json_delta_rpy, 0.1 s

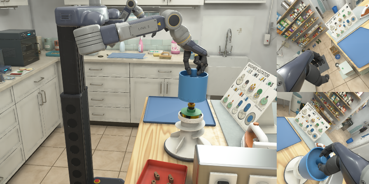R 515 -337 361, 0 0 -100, 94 35 0, 18, tips 15 30 124, 24 64 125, 6 64 125, -10 42 56, -22 42 51. L 281 421 406, 0 0 -100, -100 0 0, 40, tips 15 -19 124, 21 -74 125, 4 -75 125, -12 -75 122, -27 -77 109. Base. Camera 399 -1359 635, -10 94 -34, 99 10 0

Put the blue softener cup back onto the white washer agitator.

{"right": {"position": {"x": 0.0, "y": 0.5, "z": -10.5}, "grip": 0.04}}
